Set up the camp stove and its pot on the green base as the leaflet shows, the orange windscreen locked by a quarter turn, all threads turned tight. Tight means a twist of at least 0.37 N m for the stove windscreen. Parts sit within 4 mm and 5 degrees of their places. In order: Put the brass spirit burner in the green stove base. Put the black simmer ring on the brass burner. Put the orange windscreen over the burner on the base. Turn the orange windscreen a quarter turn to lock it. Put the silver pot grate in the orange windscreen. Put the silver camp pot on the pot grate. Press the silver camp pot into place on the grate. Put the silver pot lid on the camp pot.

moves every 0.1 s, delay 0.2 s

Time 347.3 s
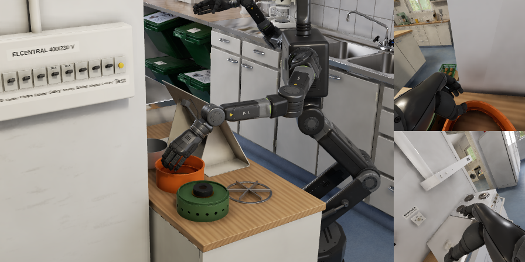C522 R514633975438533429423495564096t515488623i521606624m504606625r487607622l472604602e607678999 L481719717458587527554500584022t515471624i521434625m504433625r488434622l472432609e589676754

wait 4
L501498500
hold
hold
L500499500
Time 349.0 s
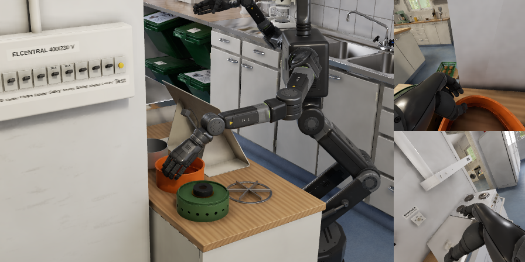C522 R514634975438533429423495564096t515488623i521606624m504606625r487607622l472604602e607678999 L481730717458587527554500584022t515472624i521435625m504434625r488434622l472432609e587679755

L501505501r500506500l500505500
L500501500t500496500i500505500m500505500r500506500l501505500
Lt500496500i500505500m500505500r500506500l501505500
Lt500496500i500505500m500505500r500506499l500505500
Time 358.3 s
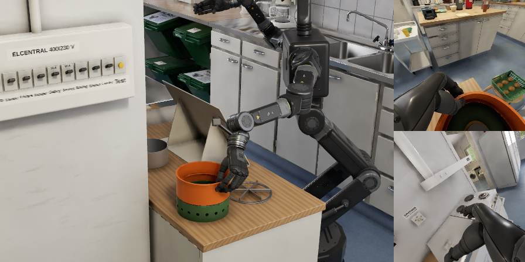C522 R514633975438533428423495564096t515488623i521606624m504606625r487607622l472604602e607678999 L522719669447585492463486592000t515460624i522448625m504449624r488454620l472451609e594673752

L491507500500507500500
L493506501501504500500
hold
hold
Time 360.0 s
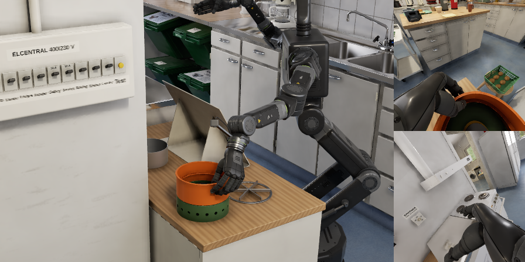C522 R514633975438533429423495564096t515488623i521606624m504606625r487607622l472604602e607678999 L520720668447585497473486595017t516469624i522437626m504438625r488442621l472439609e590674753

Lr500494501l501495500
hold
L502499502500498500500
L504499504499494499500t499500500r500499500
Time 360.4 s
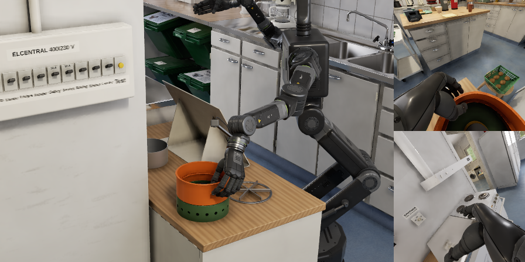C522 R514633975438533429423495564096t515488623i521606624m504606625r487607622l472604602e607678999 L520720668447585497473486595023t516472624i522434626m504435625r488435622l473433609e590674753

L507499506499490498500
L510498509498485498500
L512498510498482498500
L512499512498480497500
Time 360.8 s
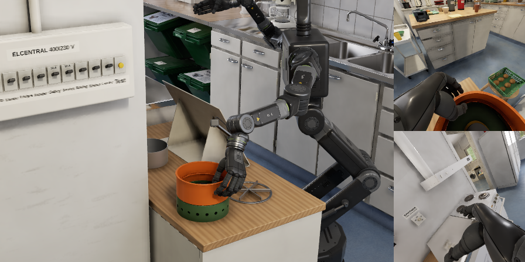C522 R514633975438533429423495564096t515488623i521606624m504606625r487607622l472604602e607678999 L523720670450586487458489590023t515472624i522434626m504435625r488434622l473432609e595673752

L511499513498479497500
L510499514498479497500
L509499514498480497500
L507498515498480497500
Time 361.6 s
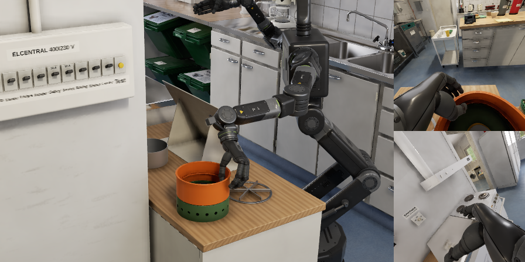C522 R514633975438533429423495564096t515488623i521606624m504606625r487607622l472604602e607678999 L531719678470587461418498557023t515472624i522434626m504435625r488434622l473432609e591674753

L502498506499493499500t500496500i499506500m500505500r500505500l500505500
L501499503500496499500
L500499502t500496501i500506500m500505500r500505500l500505500
Lt500497501i500506500m500505500r500506500l500505500
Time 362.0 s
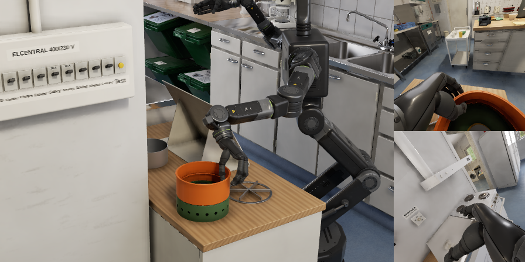C522 R514633975438533429423495564096t515488623i521606624m504606625r487607622l472604602e607678999 L532719681477587456411500546016t515470624i521438626m504438625r488438622l472436609e588676754

L500499501t500496500i500506500m500505500r500505500l500505500
Lt500494500i500506500m500506500r500506500l500505500
Lt500494500i500506500m500506500r500506500l500505500
Lt500494500m500505500l500505500
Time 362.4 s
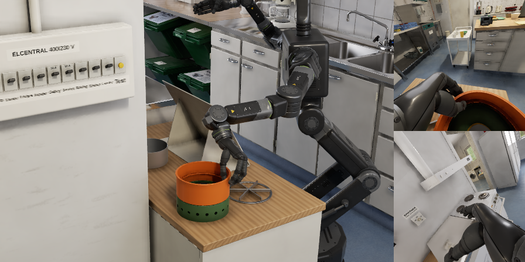C522 R514633975438533429423495564096t515488623i521606624m504606625r487607622l472604602e607678999 L532719681477587456411500546003t515464625i521446626m504446626r487445622l472443609e587676754

Lt500495499m500501499r500503500
Lt501487495i499509496m500502498r500505500l500506500
Lt503477490i499515494m501505497
Lt504469484i498519491m501508496
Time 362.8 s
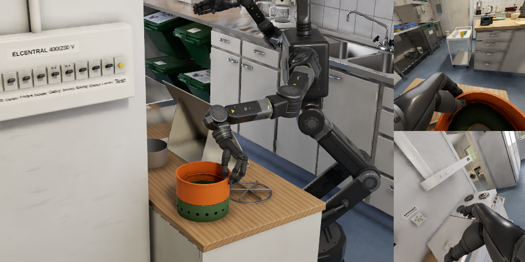C522 R514634975438533429423495564096t515488623i521606624m504606625r487607622l472604602e607678999 L532719681477587456411500546000t515461625i521447626m504449625r487451622l472449610e587676754

Lt503471485
Li496520491
Lt502471486
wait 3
L501498501
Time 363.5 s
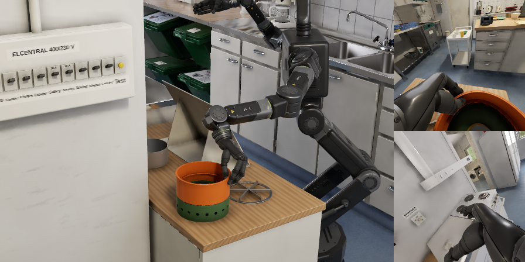C522 R514634975438533429423495564096t515488623i521606624m504606625r487607622l472604602e607678999 L532719681478587456411500546000t516460624i523447626m505449625r487453622l472451609e587676754

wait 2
L500499500500502500500
L498502497500505500500
L496505494500510500500
L494507491500514500500
L492509490500517500500
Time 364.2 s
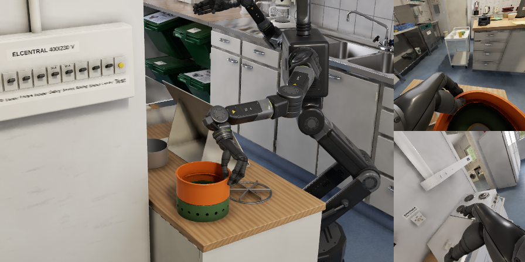C522 R514634975438533429423495564096t515488623i521606624m504606625r487607622l472604602e607678999 L531719680475587457414500551000t516459624i523447626m505449624r487453622l472451609e589676754

L491511489501518500500
L489512489501518500500
L487512490501518499500t501472486i496521490
L486513490501519499500t502471485i496519491
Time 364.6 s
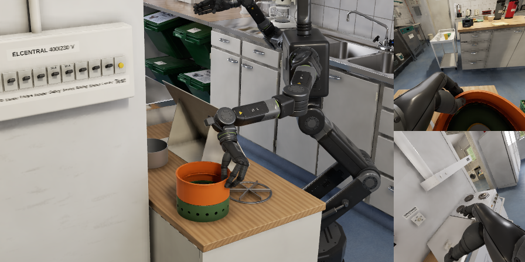C522 R514634976438533428423495564096t515488623i521606624m504606625r487607622l472604602e607678999 L529720675464586464429500571000t517459624i523447626m505449624r487453622l472451609e594674752

L486514491501519499500
L486515492501519500500
L485515492501518499500t501472486r501504498
L484515492501518499500
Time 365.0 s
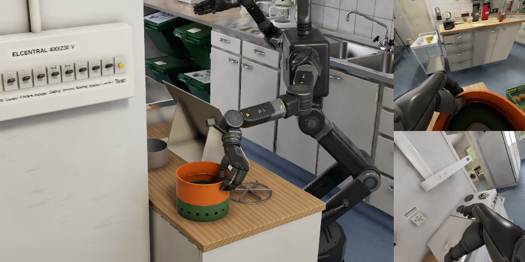C522 R514634976438533428423495564096t515488623i521606624m504606625r487607622l472604602e607678999 L525720672456586473449501586000t518458624i524446626m505448625r487453622l472451609e596674751

L484516493501517499500
L485516495501516499500
L486517497501514499500
L487517498501511499500
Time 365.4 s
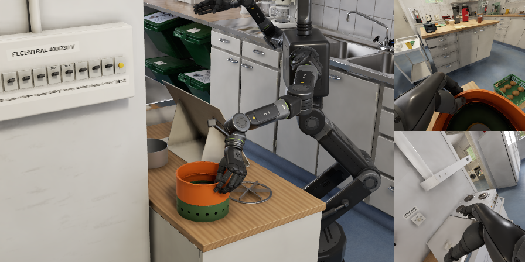C522 R514634976438533428423495564096t515488623i521606624m504606625r487607622l472604602e607678999 L522721669452586483468501595000t519458624i524446626m505449624r488454621l472451609e596674751

L488515498501508499500
L490514499501506499500
hold
hold
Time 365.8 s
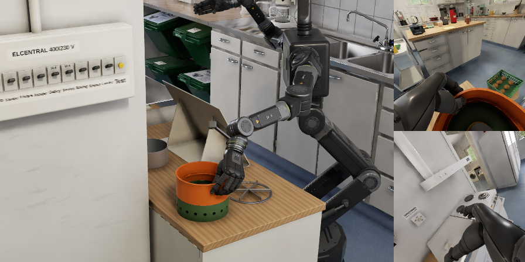C522 R514634976438533428423495564096t515488623i521606624m504606625r487607622l472604602e607678999 L520721668450586487478501597000t519459624i524447626m505449624r488455621l472451609e595675752

hold
L494511501
L496508500t500478490i496515494m500505498
L497505500502500498500t500492497i498505498m500502499r500501500
L498502500501499499500t500501500i500499500m500499500r500499500
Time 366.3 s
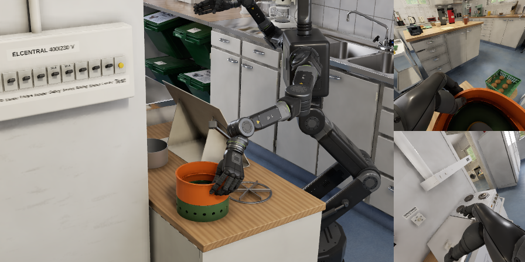C522 R514634976438533428423495564096t515488623i521606624m504606625r487607622l472604602e607678999 L520721668450586488478501598000t519459624i524446626m505449624r488455621l472451609e595675752

L499502500501498499500t500501500r500499500l500498500
Lt500501500i501498500m500498500r500498500l500497500
L499501501t500501500i501498500m500497500r500497500l500496500
Lt499505500i500493500m500494500r500493500l500493500
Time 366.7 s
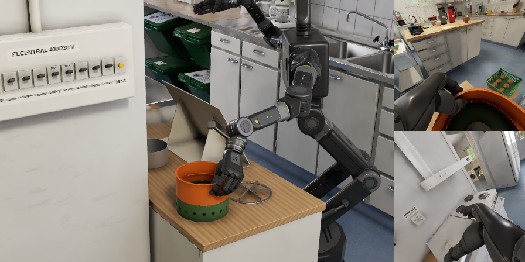C522 R514633975438533429423495564096t515488623i521606624m504606625r487607622l472604602e607678999 L519722668452587488476500597000t519462624i524445626m505448624r488453621l472450609e595675752

Lt497512500i499487500m500489501r500483501l499486500
Lt497509500i498491499m500490501l500489500
Li498496499r500490500l500493500
Lm499497500r500496500l501495500
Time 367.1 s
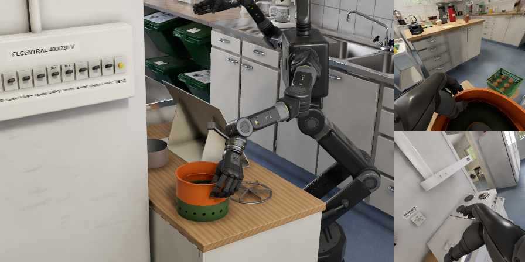C522 R514633975438533429423495564096t515488623i521606624m504606625r487607622l472604602e607678999 L519722668452587488476500597022t516472624i523434626m505436625r488437622l472436609e595675752

Lt499500500i499501500
Lr500499500
hold
L499499501
hold
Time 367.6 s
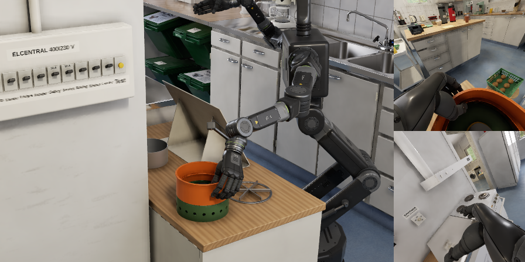C522 R514633975438533429423495564096t515488623i521606624m504606625r487607622l472604602e607678999 L519722668452587488476500597023t515472624i521435626m504434625r488434622l472432609e595675752

hold
L500499501
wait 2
L500491501
L500483501
L500474501
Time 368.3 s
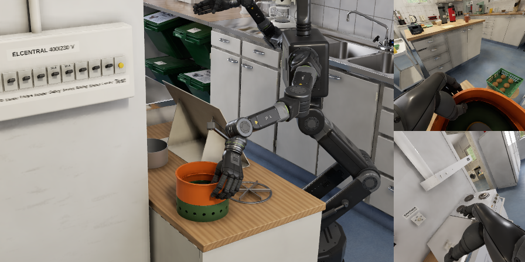C522 R514633975438533429423495564096t515488623i521606624m504606625r487607622l472604602e607678999 L519722668452587488476500597023t515472624i521435626m504434625r488434622l472432609e595675752

L500472501
L500475501
L500483501
L500491500
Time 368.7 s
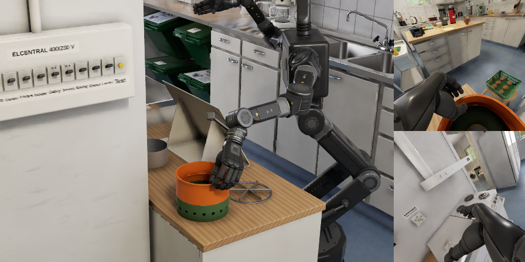C522 R514633975438533429423495564096t515488623i521606624m504606625r487607622l472604602e607678999 L519712668452587488476500597022t515472624i521435626m504434625r488434622l472432609e596672751

hold
L499499501
hold
hold
L500499501t500501500i500498500m500501500
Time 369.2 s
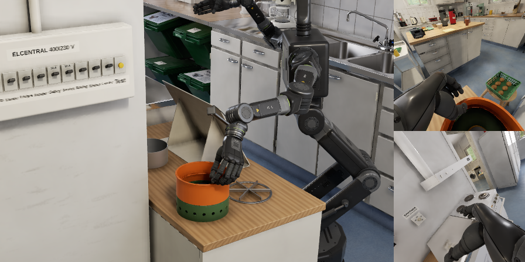C522 R514633975438533429423495564096t515488623i521606624m504606625r487607622l472604602e607678999 L519710668452587488476500597022t515472624i521435626m504434625r488434622l472432609e595671751

Lt500509502i499488502m501507496r500504497l500501500
Lt499524502i496475502m501519478r501518485l503513495
Lt500530500i495467498m502520462r502526465l506525480
Lt500530497i498476497m500512459r502520457l506525462
Li498484496m501503474r501506467l502513459
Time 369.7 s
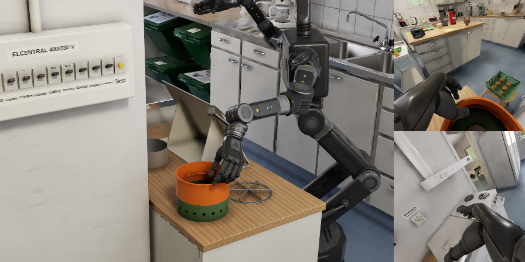C522 R514633975438533429423495564096t515488623i521606624m504606625r487607622l472604602e607678999 L519710668452587488476500597047t515494626i519410628m505453601r489454603l477448601e595671751

Li498494498m501501491r500499482l500503475
Lm500500497r500499494l500500490
Lm500500498r500499496l500499497
Lr500500498l501500498
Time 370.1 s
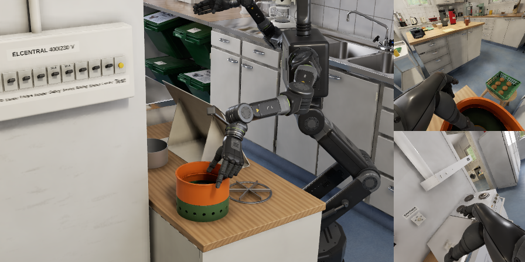C522 R514633975438533429423495564096t515488623i521606624m504606625r487607622l472604602e607678999 L519710668452587488476500597070t515512623i516397625m506457576r490460569l478462562e595671751

Le501497500
Lr500500499
Le502494500
hold
Le502492500
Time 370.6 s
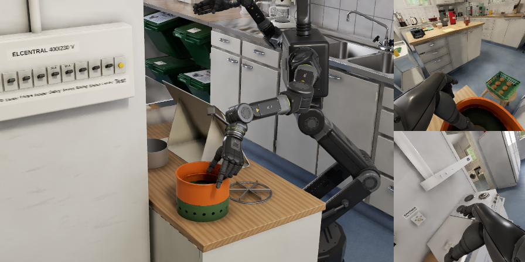C522 R514633975438533429423495564096t515488623i521606624m504606625r487607622l472604602e607678999 L519710668452587488476500597071t515512623i516397624m506457574r490460566l479461560e596670751

hold
hold
hold
hold
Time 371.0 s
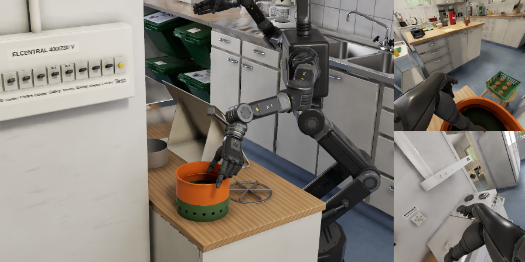C522 R514633975438533429423495564096t515488623i521606624m504606625r487607622l472604602e607678999 L519710668452587488476500597071t515512623i516396624m506457574r490460566l479461560e596668751

L503490505500501500500t500493502i499503501
L507482510500502501500t500487502i499508501
L515485522499503501500t500485501i500512501
L523496535500504501500t500489500i500511500
L530505544500505501500t500492499i500510499e562483496
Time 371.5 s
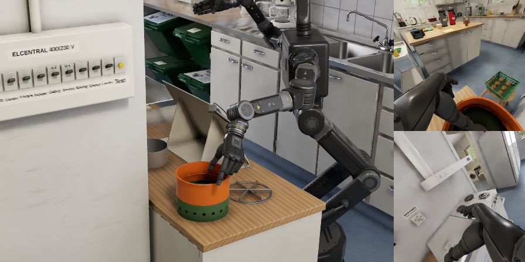C522 R514634975438533429423495564096t515488623i521606624m504606625r487607622l472604602e607678999 L521706670451586489478500598057t515502625i515403626m506457574r490460566l479461560e604666749

L533508548501505502500t500490500i500510500e560485501
L533510550501505502500t500488500i500511500e557484506
L533510550501505501500t500489500i500512500e551485509
L533511549501505501500t500491500i500512500
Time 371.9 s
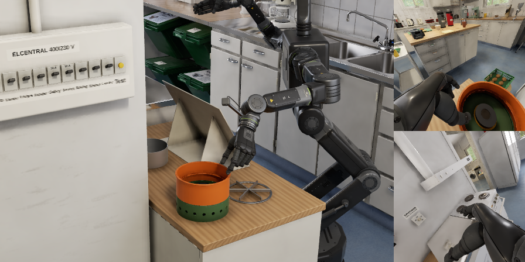C522 R514633975438533429423495564096t515488623i521606624m504606625r487607622l472604602e607678999 L533708687448585491483501599037t515489625i515418626m506457574r490460566l479461560e628659750

L532513549501505501500t500491500i500506500
L529521545500506501500t500501500
L526531540500506502500t501492498i501512497m500500499r500499499l500499499
L519540530501506502500t500497500i500502500m500499500r500499500l500499500
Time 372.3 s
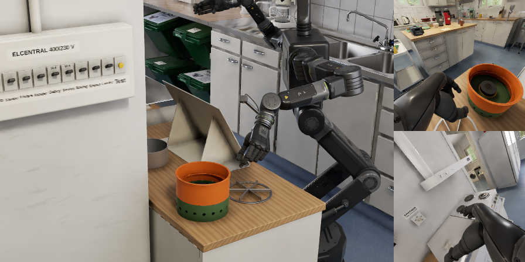C522 R514633975438533429423495564096t515488623i521606624m504606625r487607622l472604602e607678999 L547714709446584494491501600020t515478625i515429626m506457574r490460566l479461560e644654754

L511544519501505501500t501491498i501508498m500500499r500500499l500500499
L505539510501504501500t499501501i499496501m500500501r500500501l500500501
L501527503500503500500
L500514501
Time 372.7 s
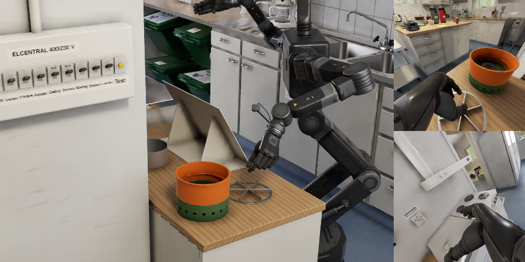C522 R514633975438533429423495564096t515488623i521606624m504606625r487607622l472604602e607678999 L553728718444583498497500600010t516472623i516436624m506457573r490460565l479461559e648656756

L499506501500501500500t500501500
L499502500
L499500500
hold
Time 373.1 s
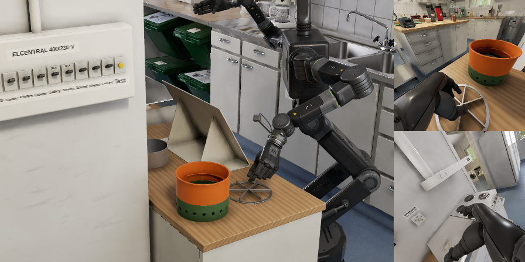C522 R514633975438533429423495564096t515488623i521606624m504606625r487607622l472604602e607678999 L553734718444583499499500600016t515475625i515432625m506457574r490460567l479461560e647658755

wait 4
L499500499
hold
hold
hold
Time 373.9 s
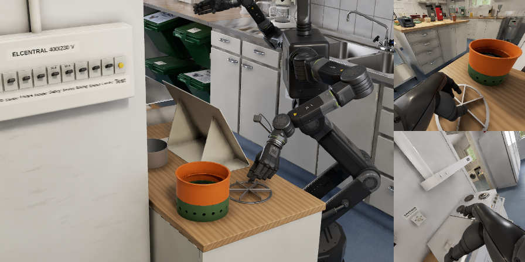C522 R514633975438533429423495564096t515488623i521606624m504606625r487607622l472604602e607678999 L553734718444583499499500600016t515475624i515432625m506457574r490460567l479461560e647658755

L499507500
L498516500500499499500
L498522500
L498521501
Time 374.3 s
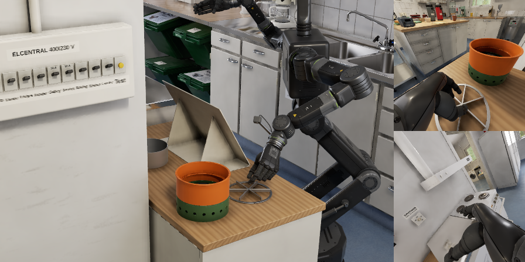C522 R514633975438533429423495564096t515488623i521606624m504606625r487607622l472604602e607678999 L553737718444583499499500600016t515475624i515432625m506457574r490460567l479461560e646659754

L499517500
L499511501t500497500i500503500
L500506501t500494500i500505500
L500503501i500505500
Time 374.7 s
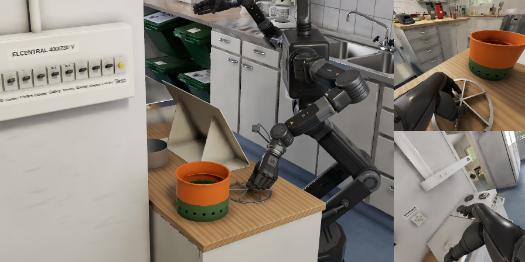C522 R514633975438533429423495564096t515488623i521606624m504606625r487607622l472604602e607678999 L552744718444583499498500600015t515474624i515432625m506457574r490460567l479461560e643661753

L499501500t500495500i500505500
Lt500495500i500501500
Lt499494500
Lt499492499
Lt499492499
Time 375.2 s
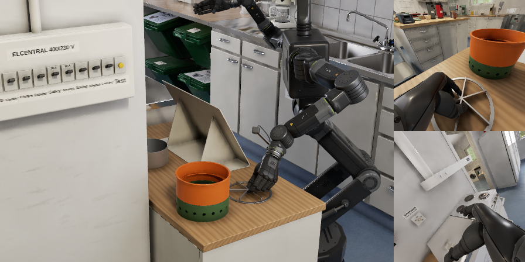C522 R514634975438533429423495564096t515488623i521606624m504606625r487607622l472604602e607678999 L552745718444583499498500600009t516470625i515435626m506457574r490460567l479461560e642662753

Lt499491499
hold
Lt500491499
Lt500490498
Lt500492498i501506499r500500499
Lt500488496i501512497m500500498r500500498l500500498
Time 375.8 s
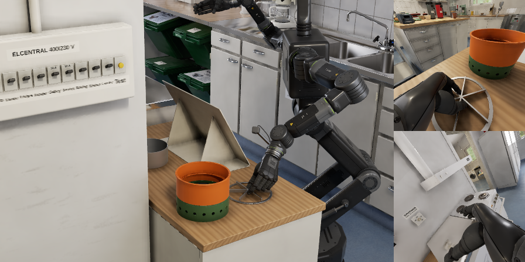C522 R514633975438533429423495564096t515488623i521606624m504606625r487607622l472604602e607678999 L552745718444583499498500600006t516466626i515432626m506457575r490460567l479461560e642662753

Lm500500497r500500497
Lt500488496i501512497m500500497r500500497l501500497
L500495500m500500497r500500497
L500484500
L499469500500499500500m500500497r500499498l500499498e513492505
L499455501500497499500e517488507
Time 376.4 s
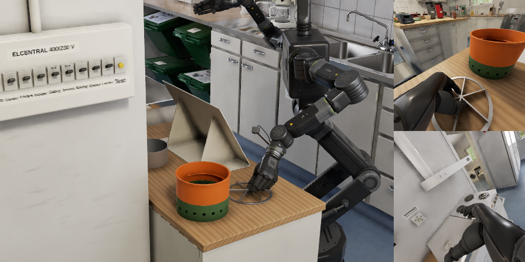C522 R514633975438533429423495564096t515488623i521606624m504606625r487607622l472604602e607678999 L553744718445583499498500600005t515465625i515434626m506456571r490460562l479461556e643661753

L498446501500496498500t501487496i502513497m500500498r500499498
L497442500500495498500t502486496i502514497m500500498r500499498l500500499
L491442496500495498500t502485495i502515496m500500498l500500498
L484445491500494498500t502484495i502516496m500499498r500499498
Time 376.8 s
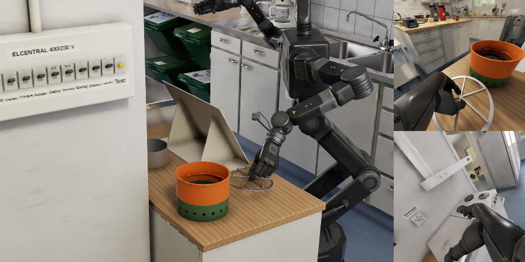C522 R514633975438533429423495564096t515488623i521606624m504606625r487607622l472604602e607678999 L553726717446584497494500600004t514464625i515434626m506456568r490459560l479460555e649655756

L474454484501493498500t502483494i503517495m500499498r499499498l500499498
L464466478501493497500t502482494i503518494m500499498r499499498
L457479473500494497500
L453490469500494498500
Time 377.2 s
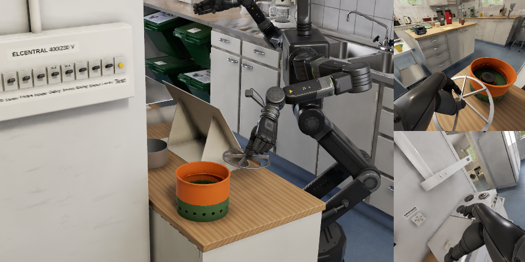C522 R514633975438533429423495564096t515488623i521606624m504606625r487607622l472604602e607678999 L546706713449586493485499599004t514464625i515435626m506455565r490457558l478459552e641654753

L453497468500494499500m500500498r500500499l500500499
L452501468499494498500
L454504469499495498500
L457505471499495499500
